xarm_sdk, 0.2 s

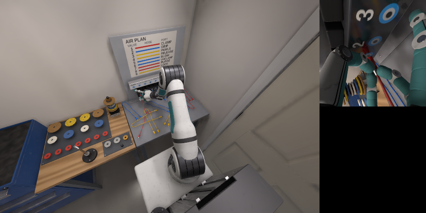R 759 -27 86, 73 46 -50, -68 52 -52, 9, tips 0 -9 129, 89 -29 145, 10 10 132, -10 10 132, -90 -29 145. Base. Camera 11 151 820, 57 -29 -77, -45 -89 0
arm.set_servo_cartesian([758.7, -27.0, 86.3, -133.6, 44.0, -91.2])
arm.set_gripper_position(50)
arm.move_thumb(0.0, -9.1, 128.7)
arm.move_index(89.3, -28.9, 145.2)
arm.move_middle(10.4, 10.2, 131.7)
arm.move_ring(-9.7, 10.3, 131.9)
arm.move_little(-89.5, -29.3, 145.4)
base.move(0.0, 0.0, 0.0)

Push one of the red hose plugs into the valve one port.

arm.set_servo_cartesian([764.9, -27.5, 87.2, -133.3, 44.0, -91.2])
arm.set_gripper_position(0)
arm.move_thumb(0.0, -6.7, 127.2)
arm.move_index(89.6, -28.9, 144.9)
arm.move_middle(3.9, 5.7, 127.2)
arm.move_ring(-3.2, 4.8, 127.4)
arm.move_little(-89.7, -29.2, 144.9)
base.move(-0.1, -0.2, 0.0)
